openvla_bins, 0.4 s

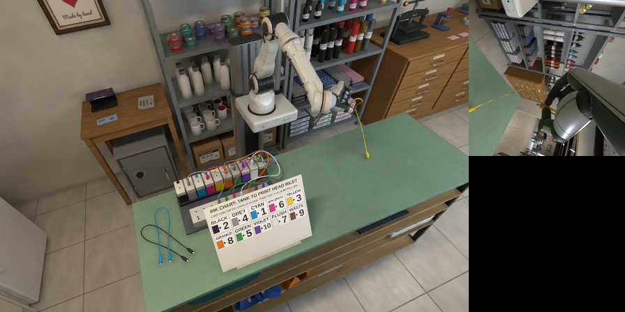R 544 -229 1216, 89 24 38, -10 -72 69, 0, tips 25 53 154, 27 80 156, 9 64 89, -15 61 79, -31 59 73. Base. Camera 1960, -7 -68 -73

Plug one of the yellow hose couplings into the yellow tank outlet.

128 128 128 128 128 128 1 128 128 128 128 128 128 128 128 128 128 128 128 128 128 128 127 27 128
